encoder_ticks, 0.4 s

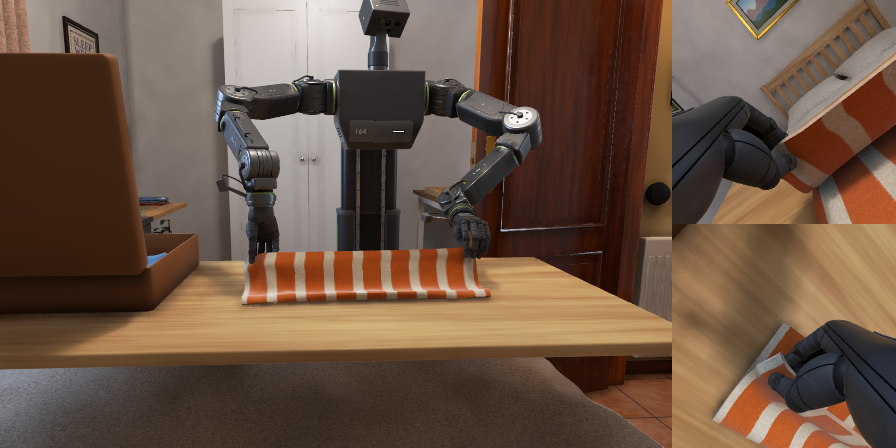R joints 79 47 -110 71 90 -55 -151, 587 -352 868, 68 -3 -73, -73 6 -68, 0, tips 19 42 100, 16 54 106, 4 46 105, -10 43 103, -23 44 92. L joints 70 30 -120 92 -20 -62 126, 590 104 871, 55 -8 -83, -83 4 -56, 0, tips 13 -40 101, 18 -51 106, 3 -50 105, -11 -43 103, -23 -45 92. Torso joints 794. Base. Camera 1530 -269 1090, -98 9 -15, 9 100 0
2948,2588,791,2857,3068,1423,335,0,19,42,100,16,54,106,4,46,105,-10,43,103,-23,44,92,2844,2393,679,3095,1816,1338,3484,0,13,-40,101,18,-51,106,3,-50,105,-11,-43,103,-23,-45,92,794,0,0,2048

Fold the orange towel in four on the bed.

2918,2596,777,2879,3033,1460,359,0,18,66,84,16,27,94,4,37,100,-10,43,103,-23,44,92,2751,2382,689,3060,1695,1269,3521,0,18,-68,82,17,-27,94,4,-39,100,-11,-43,103,-23,-45,92,794,0,0,2048
